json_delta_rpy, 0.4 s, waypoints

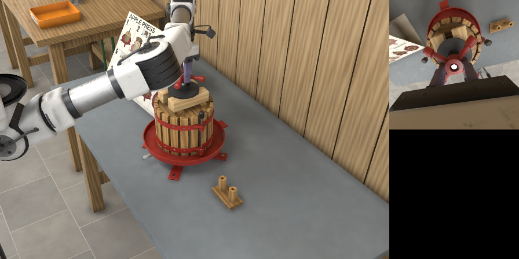R 791 161 310, -1 0 -100, -6 -100 0, 39. Base. Camera 162 -899 1048, 42 67 -61, 85 -53 0

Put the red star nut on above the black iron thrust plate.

{"arm": {"position": {"x": 0.0, "y": 0.0, "z": -1.3}, "rotation": {"roll": -1.0, "pitch": -0.6, "yaw": -46.0}, "grip": 0.27}}
